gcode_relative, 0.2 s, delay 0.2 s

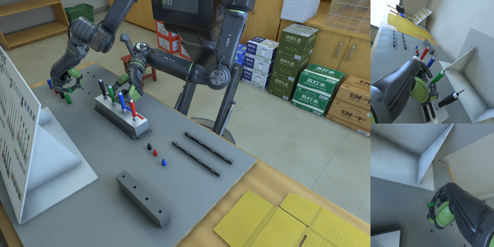R 539 -176 889, 1 0 -100, 76 -66 1, 1, tips 17 34 106, 18 56 108, 6 45 63, -10 43 56, -22 42 51. L 502 -1 898, 88 -27 -39, -30 -96 0, 8, tips 18 -31 106, 18 -64 108, 6 -43 74, -10 -40 66, -22 -39 60. Base. Camera 917 565 1361, -62 -42 -66, -54 84 -3

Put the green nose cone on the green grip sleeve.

T1 G91 G1 X-12.7 Y4.8 Z8.1 A0.1 B-0.3 C0.9 S0.0
T2 G91 G1 X2.3 Y-0.4 Z0.1 A0.0 B0.0 C0.0 S8.4
